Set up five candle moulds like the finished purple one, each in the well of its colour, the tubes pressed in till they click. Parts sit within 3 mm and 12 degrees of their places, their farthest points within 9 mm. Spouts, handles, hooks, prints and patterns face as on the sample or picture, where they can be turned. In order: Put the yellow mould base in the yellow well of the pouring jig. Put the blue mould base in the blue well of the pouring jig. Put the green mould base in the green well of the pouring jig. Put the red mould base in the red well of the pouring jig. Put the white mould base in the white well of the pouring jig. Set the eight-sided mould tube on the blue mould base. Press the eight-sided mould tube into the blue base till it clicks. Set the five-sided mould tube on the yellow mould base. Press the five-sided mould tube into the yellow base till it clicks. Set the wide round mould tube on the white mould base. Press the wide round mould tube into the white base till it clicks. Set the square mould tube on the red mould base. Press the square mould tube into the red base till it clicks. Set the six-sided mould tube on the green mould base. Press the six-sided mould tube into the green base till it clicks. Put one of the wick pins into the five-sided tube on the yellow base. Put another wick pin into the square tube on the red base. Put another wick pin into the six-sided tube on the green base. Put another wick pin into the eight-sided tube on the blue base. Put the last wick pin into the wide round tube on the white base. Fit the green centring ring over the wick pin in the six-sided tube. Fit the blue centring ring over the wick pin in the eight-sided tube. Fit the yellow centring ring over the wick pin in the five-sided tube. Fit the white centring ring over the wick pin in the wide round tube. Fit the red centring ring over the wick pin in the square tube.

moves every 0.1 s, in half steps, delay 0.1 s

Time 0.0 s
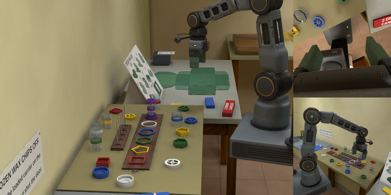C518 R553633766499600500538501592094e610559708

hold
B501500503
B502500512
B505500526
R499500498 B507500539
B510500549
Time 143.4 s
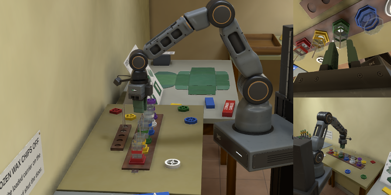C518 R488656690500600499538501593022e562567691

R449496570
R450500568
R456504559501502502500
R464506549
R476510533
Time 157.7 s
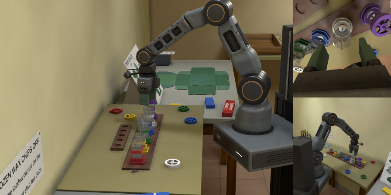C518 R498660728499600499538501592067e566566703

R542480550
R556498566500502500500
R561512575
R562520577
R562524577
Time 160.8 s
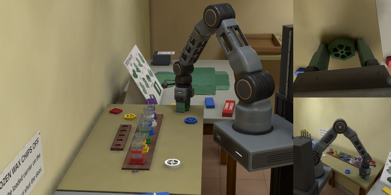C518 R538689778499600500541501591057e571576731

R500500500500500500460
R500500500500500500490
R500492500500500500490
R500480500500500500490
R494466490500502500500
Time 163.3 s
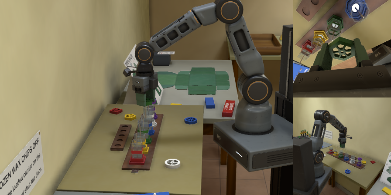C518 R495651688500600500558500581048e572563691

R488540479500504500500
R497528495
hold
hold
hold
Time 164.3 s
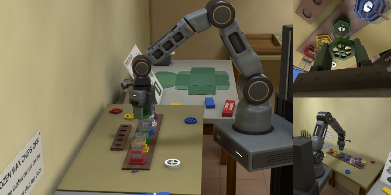C518 R493662684500600500560500580048e565566689

R500522500
R500518500
R500512500
R500508500
R500506500
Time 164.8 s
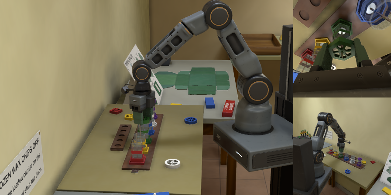C518 R493667684500600500560500580048e562567688

R500504500
hold
hold
R500502500500500500522
hold
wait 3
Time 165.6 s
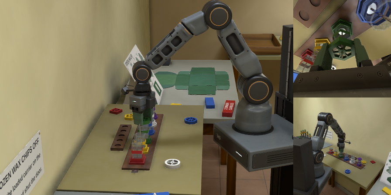C518 R493667684499600500560501580051e562567688

hold
hold
hold
R500488500
R500468500
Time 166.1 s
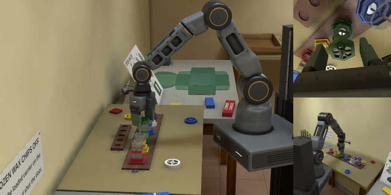C518 R492666684499600500560500580070e562567688

R505450504
R513440513
R528450532
R549476554
R564502567500502500500
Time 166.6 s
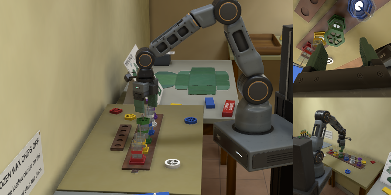C518 R497654689499600500560501580070e570563690

R565522569
R564532567
R564538567
R564538567
R562538568
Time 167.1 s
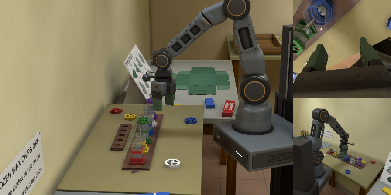C518 R515662709499600499561501580070e581560694

R562538568499502498500
R564538567
R564540567
R564542567
R559540563
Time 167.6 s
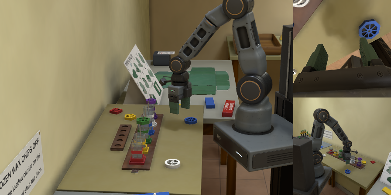C518 R534673729499600499561502579070e583560701

R548536553502502499500
R535532539
R523528526
R511518514
R503508505
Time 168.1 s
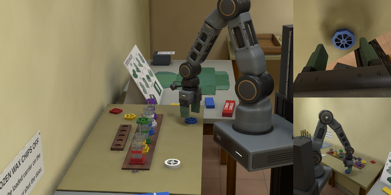C518 R542681739499600499562501578070e580562707

hold
hold
R500516500
R500532500
R500536500
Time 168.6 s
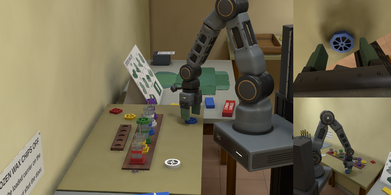C518 R543684739500600500562501578070e579563708

R502528499
R502514499
hold
hold
R499500498500500500460
R499500498500500500460
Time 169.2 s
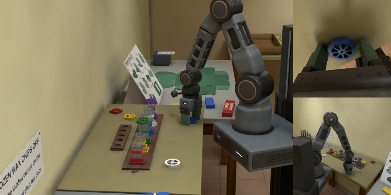C518 R543689739500600500562501578070e574565712

R500500500500500500460
R500500500500500500460
R500500500500500500460
R500500500500500500490
R500498500500500500490
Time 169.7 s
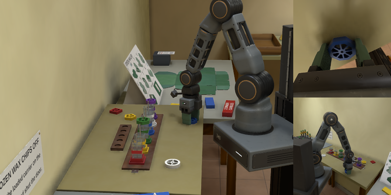C518 R543689739500600500562501578052e574565712

R500488500500500500490
R497474499
R488458491500502500500
R473446482500506500500
R455442471500508500500
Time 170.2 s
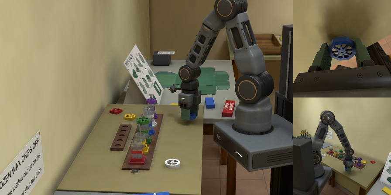C518 R541682738499600500563501578052e578563708

R442444462500508500500
R434448456500508500500
R431450455500508500500
R430454453498508501500
R430456453498508501500
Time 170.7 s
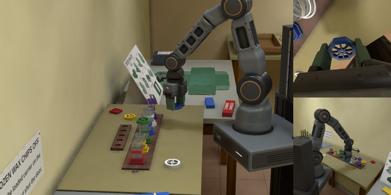C518 R522666725500600500570500572052e581560699

R430456453498508501500
R430456453500508500500
R427460453500510500500
R427466453498510501500
R438486458498508501500
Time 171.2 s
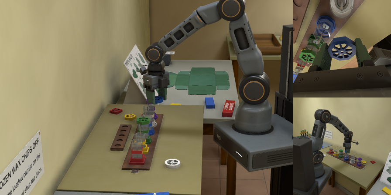C518 R503654711500600500575500566052e575562696

R449506465500508500500
R467520480500506500500
R486524492498504501500
R497514499
R500504500500502500500
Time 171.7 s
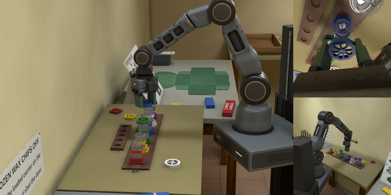C518 R495658706500600499579501562052e568565695

hold
hold
R503510501
R503520501
R500522500
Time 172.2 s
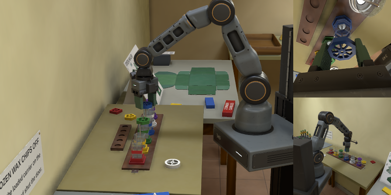C518 R495660706500600499579501561052e567565696

R500522500
R500534500
R500546500
R500536500
R500518500
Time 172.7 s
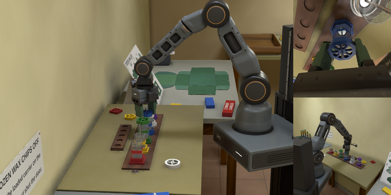C518 R495669706500600499579500561052e563567696

R500508500
R500506500
R500504500
R500502500
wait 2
R500502500500500500517
hold
